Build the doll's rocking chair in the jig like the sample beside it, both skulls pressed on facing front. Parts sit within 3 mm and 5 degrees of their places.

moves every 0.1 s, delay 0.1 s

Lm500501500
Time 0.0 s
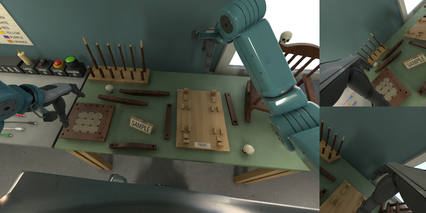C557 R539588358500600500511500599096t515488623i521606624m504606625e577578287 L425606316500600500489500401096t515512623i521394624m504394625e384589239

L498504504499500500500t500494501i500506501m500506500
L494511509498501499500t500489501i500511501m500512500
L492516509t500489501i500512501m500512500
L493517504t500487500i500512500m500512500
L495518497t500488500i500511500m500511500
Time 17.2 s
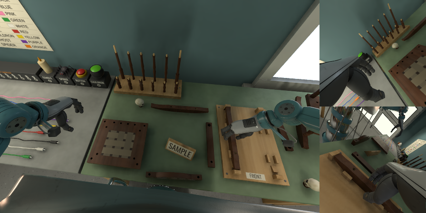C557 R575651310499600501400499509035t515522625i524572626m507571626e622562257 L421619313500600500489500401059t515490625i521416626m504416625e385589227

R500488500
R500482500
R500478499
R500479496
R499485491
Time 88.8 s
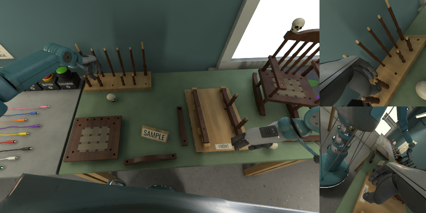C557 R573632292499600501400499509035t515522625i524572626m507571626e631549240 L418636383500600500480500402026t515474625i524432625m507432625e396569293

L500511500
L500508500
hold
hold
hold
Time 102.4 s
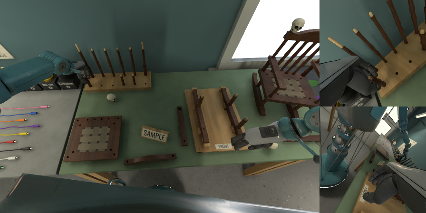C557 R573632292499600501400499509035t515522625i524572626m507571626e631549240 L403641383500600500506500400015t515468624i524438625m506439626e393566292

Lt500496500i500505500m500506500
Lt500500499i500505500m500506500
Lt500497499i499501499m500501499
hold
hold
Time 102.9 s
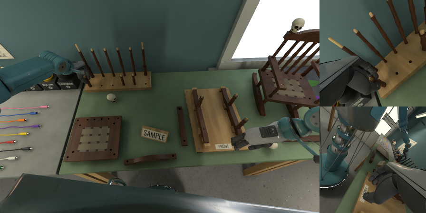C557 R573632292499600501400499509035t515522625i524572626m507571626e631549240 L403641383500600500506500400010t515468624i524442625m506443626e393566292

hold
hold
L500492500
L500484500
L501479500500501500500
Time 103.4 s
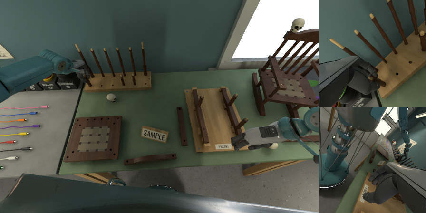C557 R573632292499600501400499509035t515522625i524572626m507571626e631549240 L403639383500600500506500400010t515467624i524440625m506442625e393565292

L504478499
L511480495500502500500e489488496
L520484492500504500500
L532488486500506500500
L543491482500507500500
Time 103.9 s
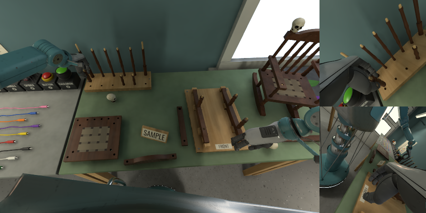C557 R573631292499600501400499509035t515522625i524572626m507571626e631549240 L412628379500600501500501400010t515467624i524440625m506442625e387560289

L548494480500507500500
L550496480500507499500
L550497479500507499500
L550498478500507500500e507502505
L549498478499508500500
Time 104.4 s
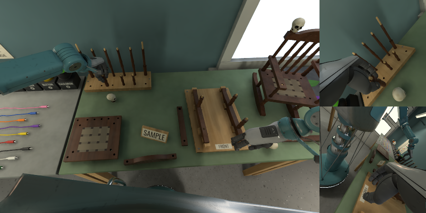C557 R573632292499600501400499509035t515522625i524572626m507571626e631549240 L438626368500600501487501401010t515467624i524440625m506442625e388561289

L549497478499508500500
L549499477500508500500
L549499477500508500500
L549499477499508500500
L549499477499508499500e520507512
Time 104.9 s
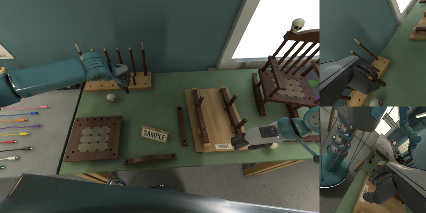C557 R573632292499600501400499509035t515522625i524572626m507571626e631550241 L462625357500600501474501403010t515467624i524440625m506442625e394565293

L548500477500507499500e522507512
L548500477500507500500e526508512
L548501477500508500500e529510511
L549501477500508500500e531510511
L549501477500507500500e533510510
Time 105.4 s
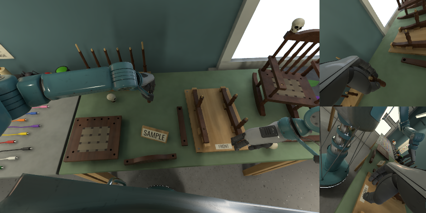C557 R573632292499600501400499509035t515522625i524572626m507571626e631549240 L488625345500600501461500408010t515467624i524440625m506442625e406569299

L549501477500508500500e535508508
L548502477500508500500e537508507
L548501477500508500500e538507505
L548501477500507500500e540506504
L548499477500507500500e541504502
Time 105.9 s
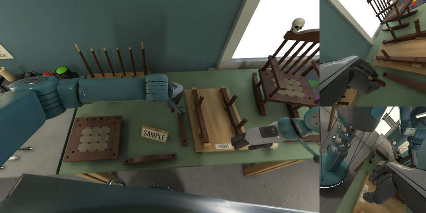C557 R573632292499600501400499509035t515522625i524572626m507571626e631549240 L514626333500600500448500414010t515467624i524440625m506442625e426574303

L548499477500507500500e542503500
L548499477500507499500e542502498
L547502477500507499500
L542505479500507500500
L530508485500506500500
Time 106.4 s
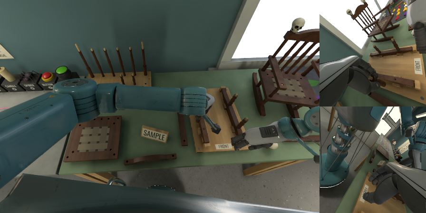C557 R573632292499600501400499509035t515522625i524572626m507571626e631549240 L541627320499600500437500422010t515467624i524440625m506442625e452576302

L516509492500504500500
L506509497
L502507499500501499500
L501504500
hold
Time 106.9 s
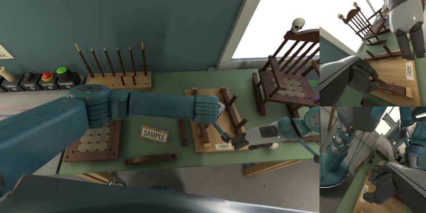C557 R573631292499600501400499509035t515522625i524572626m507571626e631549240 L546630317500600500434500425010t515467624i524440625m506442625e456577300

hold
L500502501499500501500
L499505501499500502500
L500506501499500502500
L500506500
L500506499
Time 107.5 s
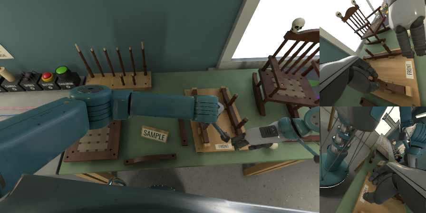C557 R573632292499600501400499509035t515522625i524572626m507571626e631549240 L546632318498600499434498425010t515467624i524440625m506442625e457578299

L500506499
L500506500
L500506500
hold
L500501500
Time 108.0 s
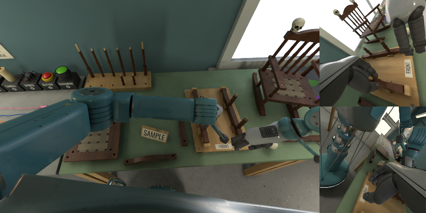C557 R573632292499600501400499509035t515522625i524572626m507571626e631549240 L546636318498600499434498425010t515467624i524440625m506442625e457579298

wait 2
Lt500499500i500501500
Lt500501500i500501500m500501500
Li500499500m500499500
Lt500502500i500498500m500498500
Lt500502500i500497500m500497500
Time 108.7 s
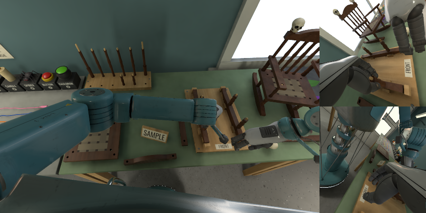C557 R573631292499600501400499509035t515522625i524572626m507571626e631549240 L546636318498600499434498425012t515468624i524440625m506442625e457579298

Lt500503500i500496500m500496500
Lt500506500i500493500m500491500
Li500495500
hold
Li500499500
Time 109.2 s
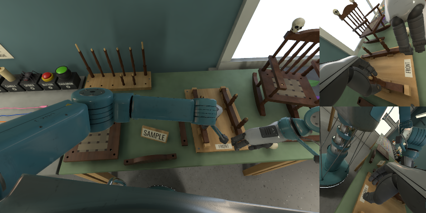C557 R573631292499600501400499509035t515522625i524572626m507571626e631549240 L546636318498600499434498425026t515474624i524433625m506433625e457579299

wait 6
L500499500
L500497500
L500493500
L500488500
L500480500e499489507
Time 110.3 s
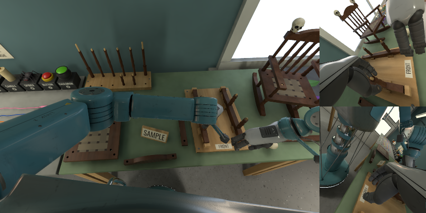C557 R573631292499600501400499509035t515522625i524572626m507571626e631549240 L546633318498600499434498425028t515474624i524432625m506431625e457578299

L500472500e499485509
L496474501
L490485502
L482495503
L476500503
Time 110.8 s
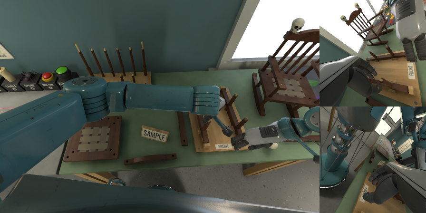C557 R573632292499600501400499509035t515522625i524572626m507571626e631549240 L543623318498600499434498425028t515474624i524432625m506431625e455574303

L472503503
L470505503
L473505503
L478504502e478499502
L485502502
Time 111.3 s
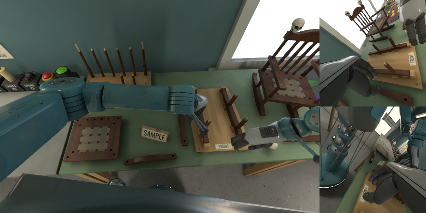C557 R573632292499600501400499509035t515522625i524572626m507571626e631549240 L528625320498600499434498425028t515474624i524432625m506431625e439575304

L493501501
hold
hold
hold
B499504500
B497516500
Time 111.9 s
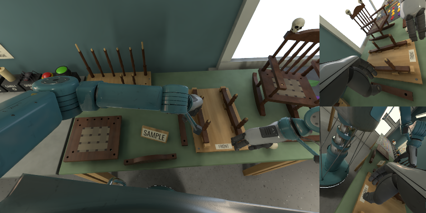C557 R573632292499600501400499509035t515522625i524572626m507571626e630549240 L526625320498600499434498425028t515474624i524432625m506431625e436575304

B495532500
B493544500
B493547500
B493542500
B495530500
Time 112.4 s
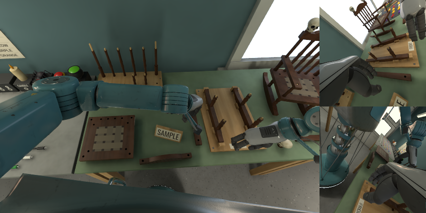C557 R573631292499600501400499509035t515522625i524572626m507571626e632549240 L526625320498600499434498425028t515474624i524432625m506431625e438575304

B498513499
hold
hold
hold
hold
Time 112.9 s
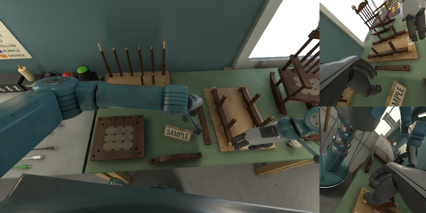C557 R573632292499600501400499509035t515522625i524572626m507571626e630549240 L525625320497600499434498425028t515474624i524432625m506431625e436575304

hold
hold
hold
Lt500503501i500495502m500503498
Lt500514502i498483503m499515488
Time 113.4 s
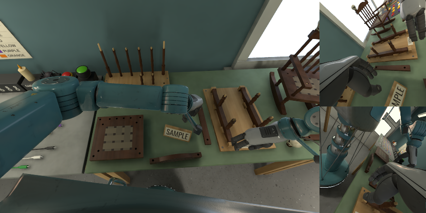C557 R573632292499600501400499509035t515522625i524572626m507571626e631549240 L526625320498600499434498425028t515474624i524432625m506431625e437575304

Lt500527501i494471501m499522471
Lt500532498i493470497m500519460
Lt501525496i494479495m501510467
Li496490497m501503481
Lm500502492
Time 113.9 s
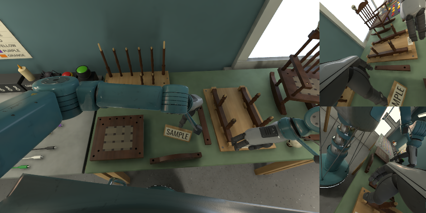C557 R573632292499600501400499509035t515522625i524572626m507571626e631549240 L526625320498600499434498425066t515508624i517398625m506456582e437575304

Lm500501494
Lt500501500
hold
Rt499499500i499503500m500498499
Rt500490501i498512501m499487491
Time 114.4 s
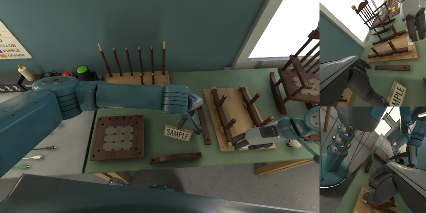C557 R573632292499600501400499509035t515522625i524572626m507571626e631549240 L526625320498600499434498425072t515512623i515395624m506457575e437575304

Rt500478501i496524501m498477475
Rt500470499i493529498m499475460
Rt500475497i494522496m499486460
Rm501495474
Ri497504498
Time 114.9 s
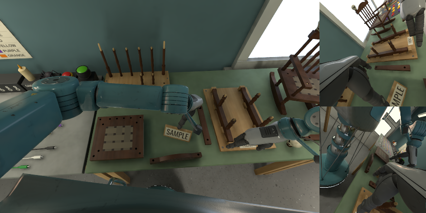C557 R573632292499600501400499509069t515490624i517604624m505544578e631549240 L526625320498600499434498425072t515512623i515395624m506457575e437575304

Rm501500496
hold
hold
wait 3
R491501502499504501500t500504501i500496501 L489502499500498499500t500496501i500505501
R481502505498508502500t500510501i500489502 L477503498499496498500t500489502i500510502
